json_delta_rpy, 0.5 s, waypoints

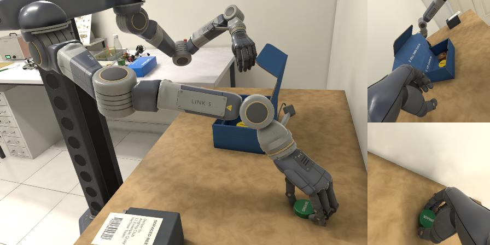R 755 -295 775, 0 0 -100, 95 -32 0, 42, tips 15 15 125, 21 70 126, 4 74 126, -13 66 121, -28 90 109. L 496 258 896, 11 -24 -97, -42 87 -26, 23, tips 15 -28 124, 21 -66 126, 4 -66 126, -12 -66 121, -28 -68 109. Base. Camera 729 -799 1246, -38 80 -46, 92 37 -12

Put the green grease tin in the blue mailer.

{"right": {"position": {"x": -0.3, "y": 0.1, "z": -1.1}, "rotation": {"roll": 0.0, "pitch": 0.2, "yaw": 0.0}, "grip": 0.25, "thumb": {"thumb_x": 1.1, "thumb_y": 14.4, "thumb_z": -2.2}, "index": {"index_x": -0.9, "index_y": -7.2, "index_z": -1.5}, "middle": {"middle_x": 0.1, "middle_y": -4.4, "middle_z": -1.3}, "ring": {"ring_x": 0.0, "ring_y": -0.4, "ring_z": 0.0}, "little": {"little_x": 0.1, "little_y": 0.2, "little_z": 0.1}}, "left": {"position": {"x": 0.0, "y": -0.1, "z": 0.1}, "thumb": {"thumb_x": 0.1, "thumb_y": -0.4, "thumb_z": 0.0}, "middle": {"middle_x": 0.0, "middle_y": 0.6, "middle_z": 0.0}, "little": {"little_x": 0.0, "little_y": -0.2, "little_z": 0.0}}}
